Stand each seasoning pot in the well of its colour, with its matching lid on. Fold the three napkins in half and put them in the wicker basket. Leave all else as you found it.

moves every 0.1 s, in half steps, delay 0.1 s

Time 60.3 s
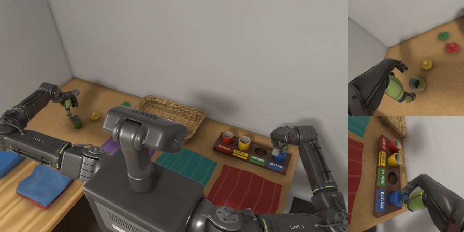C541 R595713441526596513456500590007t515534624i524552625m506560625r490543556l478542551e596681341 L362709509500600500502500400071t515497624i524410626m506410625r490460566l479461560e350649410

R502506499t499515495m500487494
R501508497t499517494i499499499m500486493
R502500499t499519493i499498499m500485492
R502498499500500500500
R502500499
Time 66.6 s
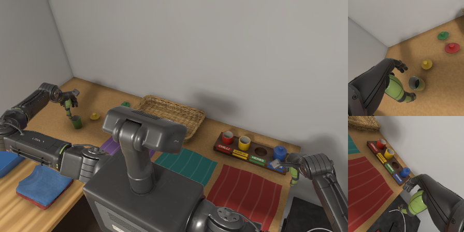C541 R590701397503600501518499598043t515518624i524576626m506576625r490540566l478539559e592666299 L362709508500600500502500400071t515497624i524410626m506410625r490460566l479461560e350649410

R500500479498508505500
R502502490499504503500
hold
hold
hold
hold
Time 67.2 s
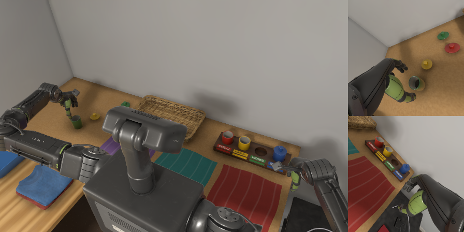C541 R590701393500600500524500597043t515518624i524576626m506576625r490540566l478539559e589662294 L362709508500600500502500400071t515497624i524410626m506410625r490460566l479461560e350649410

hold
R502500504
hold
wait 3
L501502502
L501506502
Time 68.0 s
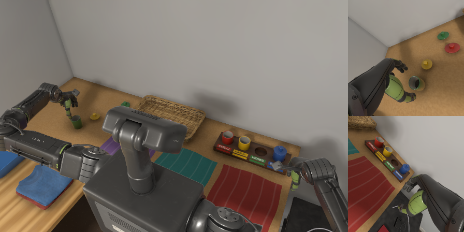C541 R590701393500600500524500597043t515518624i524576626m506576625r490540566l478539559e589662294 L362709508500600500502500400071t515497624i524410626m506410625r490460566l479461560e350649410

L503510501
L503510501
L503510501t500499500
L501510502
L501510502
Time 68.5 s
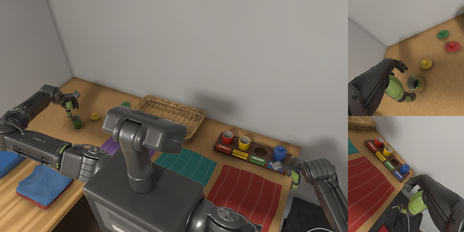C541 R590701393500600500524500597043t515518624i524576626m506576625r490540566l478539559e589662294 L362712509500600500502500400071t515497624i524410626m506410625r490460566l479461560e350650410

L501510502
L501508502
L502508504i500501500m500501500
L501510502
L501510502
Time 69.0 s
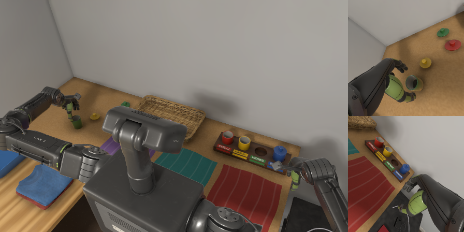C541 R590701393500600500524500597043t515518624i524576626m506576625r490540566l478539559e589662294 L362715509500600500502500400071t515496624i524410626m506410625r490460566l479461560e350650412

L501510502
L503510501
L502508499t500499500
L503508501
L501510502
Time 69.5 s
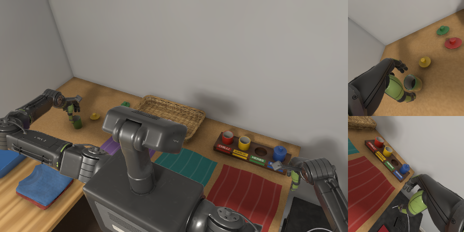C541 R590701393500600500524500597043t515518624i524576626m506576625r490540566l478539559e589662294 L362718509500600500502500400070t515496624i523411626m506411625r490460566l479461560e350651412

L500510500
L502510499
L502510499i500501500
L503510501
L501510502
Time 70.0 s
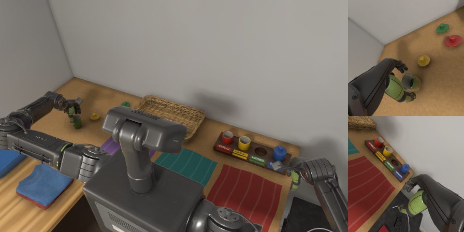C541 R590701393500600500524500597043t515518624i524576626m506576625r490540566l478539559e589662294 L362721509500600500502500400069t515495624i523411626m506411625r490460566l479461560e351651413

L500510500
L502508499
L502506499
L502506499
hold
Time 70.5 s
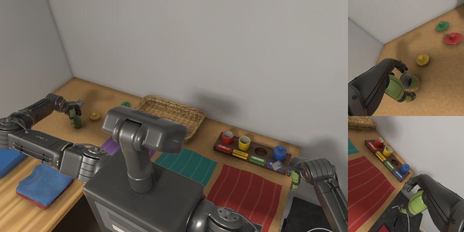C541 R590701393500600500524500597043t515518624i524576626m506576625r490540566l478539559e589662294 L362724509500600500502500400069t515495624i523412626m506411625r490460566l479461560e351652414

L501500502
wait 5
L503498501
hold
hold
Lt500496500i500503500m500504500
Lt500494500i500504500m500505500
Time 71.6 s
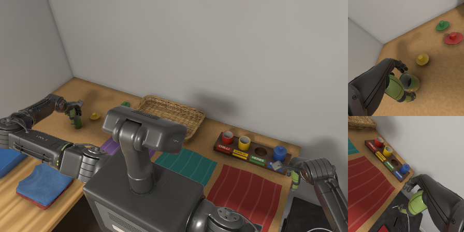C541 R590701393500600500524500597043t515518624i524576626m506576625r490540566l478539559e589662294 L362725510500600500502500400069t515495624i523412626m506411625r490460566l479461560e351652414

Li500504500
Lt500495500i500504500m501505500
Lt500495500i500505500m501505500
Lm500505500
Lt500496500i500505500m500505500
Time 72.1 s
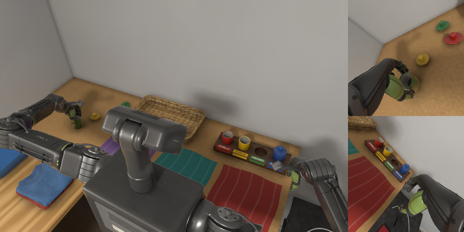C541 R590701393500600500524500597043t515518624i524576626m506576625r490540566l478539559e589662294 L362725510500600500502500400053t515487624i523418626m507419625r490460566l479461560e351652414

Lt500496500i500505500m500505500
Lt500496500i500505500m500505500
Lt500501500i500505500m500501500
Li500505500
Li500505500m500499500
Lt500491499i500502499m500504499r500500499
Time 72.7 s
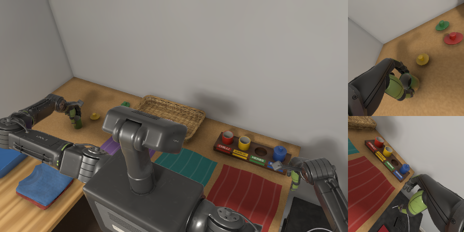C541 R590701393500600500524500597043t515518624i524576626m506576625r490540566l478539559e589662294 L362725510500600500502500400047t515486624i523426626m506423625r490460566l479461560e351652414

Lt501481498i500505499m500508498r500500497l500500498
Lt502473495i499509498m499512497l500500497
Lt502476495i499511498r500500497
Lt502476495i498513498m500513497r500500497l501500497
Lr500500497
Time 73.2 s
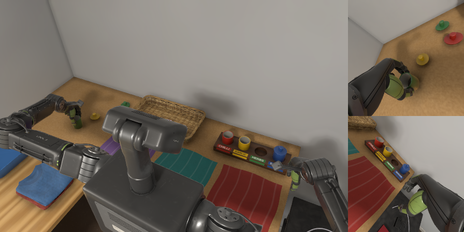C541 R590701393500600500524500597043t515518624i524576626m506576625r490540566l478539559e589662294 L362725510500600500502500400042t515482624i524426625m506424625r490460563l479461557e351652414

Lt501477495r500500497l501499498
Li499512497r500500497l500500498
Lt501478495i499511497l500500498
Lt501483497i499508498m500510497r500499497l500500498
L503490501i499509498l500499498
L503478501t501479496i498510498m499511497
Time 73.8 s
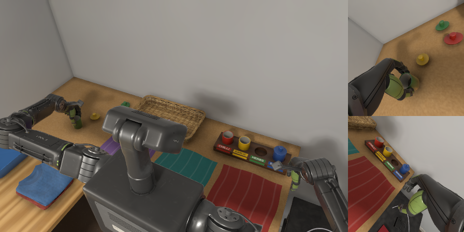C541 R590701393500600500524500597043t515518624i524576626m506576625r490540566l478539559e589662294 L362725510500600500502500400043t515483624i524427625m507425625r490460558l479461553e351652414

L506456499t502477495i498511498m499512497r499499499l500499499
L511436499t502476495l500499499
L528426494500502500500i499512498r500499499
L552430486500506500500r500499499l500499499
L574452481500512500500
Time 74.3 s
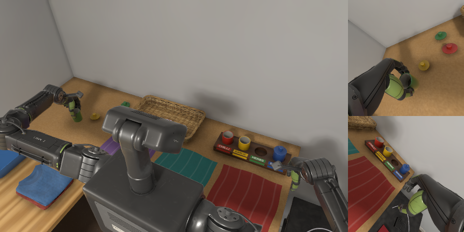C541 R590701393500600500524500597043t515518624i524576626m506576625r490540566l478539559e589662294 L366711509500600500501500400042t515483624i524427626m505425625r490458557l478459551e350650412

L590476477500516500500
L597490473500516500500
L597494473500516500500
L600494474500516500500
L600492474499516498500e505516522
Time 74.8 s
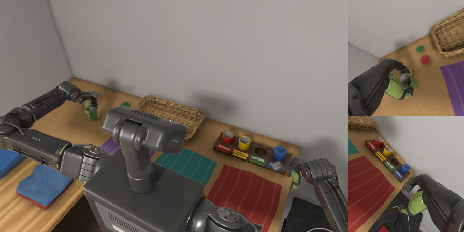C541 R590701393500600500524500597043t515518624i524576626m506576625r490540566l478539559e589662294 L391705502500600500487500401042t515483624i524427626m506425625r490458556l478458551e350648411

L597492473499516498500e504524525
L597492473500516500500
L595492474500516500500
L597494473499516498500
L597492473499518498500
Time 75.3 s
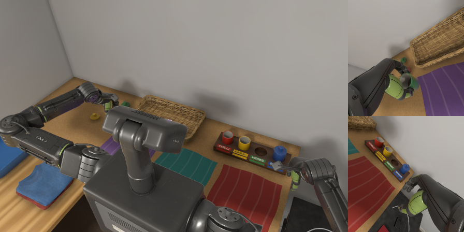C541 R590701393500600500524500597043t515518624i524576626m506576625r490540566l478539559e589662294 L414704495500600501473500404042t515483624i524427626m506425625r490458556l478458551e352654419

L597492473500518500500
L595492474500516500500
L595494474500516500500
L597494473498516501500
L597492473498516501500
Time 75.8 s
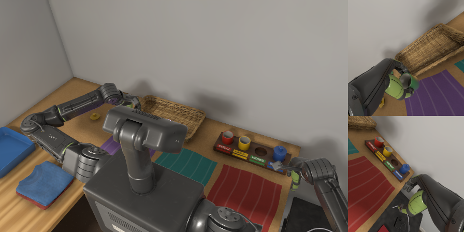C541 R590701393500600500524500597043t515518624i524576626m506576625r490540566l478539559e589662294 L443702487500600500457500410042t515483624i524427626m506425625r490458556l478458551e361666434

L595492474499516498500e570542564
L595492474499516498500e575532560
L596492472500516500500
L596494472500516500500
L594496473500516500500
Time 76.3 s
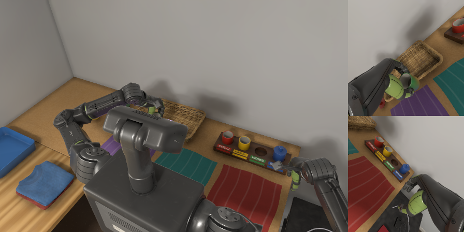C541 R590701393500600500524500597043t515518624i524576626m506576625r490540566l478539559e589663294 L470700480500600500444500417042t515483624i524427626m506425625r490458556l478458551e381678452

L595496474502514499500t501476494i498512497m501512496r500499500
L595498474502514499500
L594500473499514498500
L594498473499512498500
L592500474500512500500
